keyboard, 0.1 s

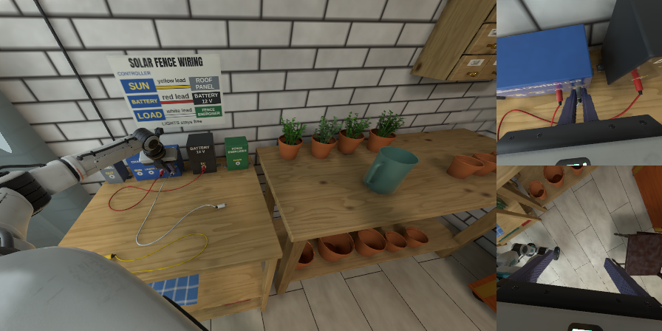R 558 231 -96, 0 100 0, 87 0 -50, 128. L -360 498 601, -8 89 44, 98 0 18, 13. Base. Head 30 38. Camera 1353, 0 61 79, 100 0 0

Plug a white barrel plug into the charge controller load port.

L> s1 x13
